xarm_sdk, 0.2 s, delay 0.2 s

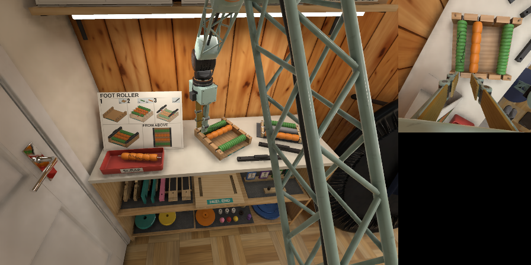R 782 125 104, -2 1 -100, -91 -42 1, 40. Base. Head -5 40. Camera 65 202 665, 76 -7 -64, -9 -100 0
arm.set_servo_cartesian([782.2, 124.9, 103.7, 179.4, 0.9, -65.0])
arm.set_gripper_position(192)
base.move(0.0, 0.0, 0.0)
head.move(-5.1, 40.1)

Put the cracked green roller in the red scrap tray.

arm.set_servo_cartesian([813.0, 109.5, 95.0, 180.0, 0.0, -61.1])
head.move(-5.2, 40.1)
